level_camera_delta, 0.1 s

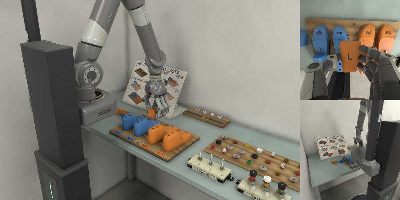R 30 580 1241, 0 100 -1, 74 -1 -67, 52, tips 0 -38 175, 30 35 178, 0 37 178, -30 35 178. Base. Camera 709, 0 38 92, 100 -1 0

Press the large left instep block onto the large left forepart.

R535499467499500499485t500534488i500481495m500477494r500481495 B500500500
